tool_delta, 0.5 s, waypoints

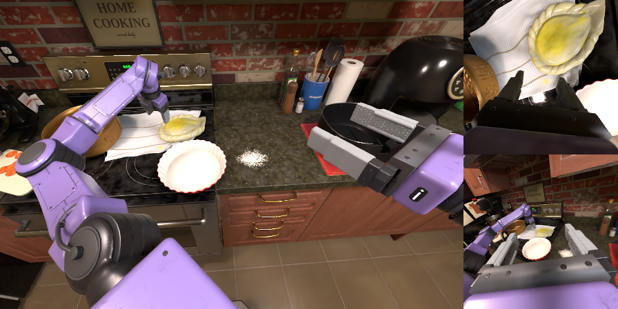R 156 163 212, -57 7 82, 82 1 57, 94. L -296 435 637, -15 94 31, 88 26 -39, 67. Camera 588, 0 72 69, 100 0 0

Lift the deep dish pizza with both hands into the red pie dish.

R500500500500500500500 L605619545513502474500
